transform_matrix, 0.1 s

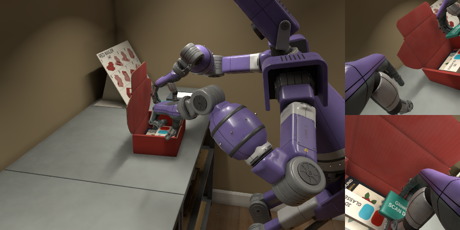R 533 -16 935, 0 0 -100, 100 1 0, 47, tips 15 13 124, 21 75 125, 4 75 125, -12 76 122. L 459 300 964, 34 -16 -93, -84 39 -37, 21, tips 15 -22 125, 15 -73 125, 6 -44 74, -10 -40 66. Base. Camera 217 1180 1385, 21 -90 -37, -97 -23 0
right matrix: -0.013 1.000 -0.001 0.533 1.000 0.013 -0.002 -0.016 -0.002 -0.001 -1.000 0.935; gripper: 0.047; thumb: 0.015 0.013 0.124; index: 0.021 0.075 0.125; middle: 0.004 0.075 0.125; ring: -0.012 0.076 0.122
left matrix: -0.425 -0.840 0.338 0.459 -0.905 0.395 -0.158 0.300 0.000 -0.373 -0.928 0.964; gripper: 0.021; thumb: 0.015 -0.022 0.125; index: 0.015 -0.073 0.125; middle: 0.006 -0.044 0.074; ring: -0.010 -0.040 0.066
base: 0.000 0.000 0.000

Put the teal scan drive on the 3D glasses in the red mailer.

right matrix: -0.048 0.999 -0.001 0.526 0.999 0.048 0.007 0.032 0.007 -0.001 -1.000 0.928; gripper: 0.032; thumb: 0.015 0.036 0.120; index: 0.021 0.061 0.122; middle: 0.004 0.068 0.123; ring: -0.012 0.072 0.121
left matrix: -0.425 -0.840 0.338 0.459 -0.905 0.394 -0.160 0.300 0.001 -0.374 -0.928 0.963; gripper: 0.022
